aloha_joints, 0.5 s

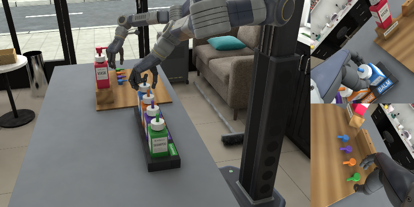R joints 68 63 -69 37 96 -74 -85, 495 -525 57, 0 0 -100, 74 68 0, 53, tips 15 13 124, 24 81 125, 6 81 125, -10 40 66, -22 39 59. L joints 22 92 -111 107 46 -61 87, 460 10 152, -1 0 -100, -96 27 1, 48, tips 15 -15 124, 24 -78 125, 6 -78 126, -10 -40 66, -21 -39 59. Torso joints 648. Base. Camera 683 1043 627, -22 -86 -46, -96 26 -3
[0.383, 1.599, -1.937, 1.863, 0.797, -1.069, 1.514, 0.50, 0.015, -0.015, 0.124, 0.024, -0.078, 0.125, 0.006, -0.078, 0.126, -0.010, -0.040, 0.066, -0.021, -0.039, 0.059, 1.189, 1.104, -1.212, 0.639, 1.672, -1.284, -1.486, 0.55, 0.015, 0.013, 0.124, 0.024, 0.081, 0.125, 0.006, 0.081, 0.125, -0.010, 0.040, 0.066, -0.022, 0.039, 0.059, 0.648, 0.000, 0.000, 0.000]

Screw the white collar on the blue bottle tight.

[0.073, 1.482, -1.805, 1.625, 0.944, -1.729, 2.209, 0.50, 0.015, -0.016, 0.124, 0.024, -0.078, 0.125, 0.006, -0.078, 0.126, -0.010, -0.040, 0.066, -0.021, -0.039, 0.059, 1.193, 1.104, -1.213, 0.649, 1.670, -1.284, -1.480, 0.55, 0.015, 0.013, 0.124, 0.024, 0.080, 0.125, 0.006, 0.081, 0.125, -0.010, 0.040, 0.066, -0.021, 0.039, 0.059, 0.648, 0.000, 0.000, 0.000]
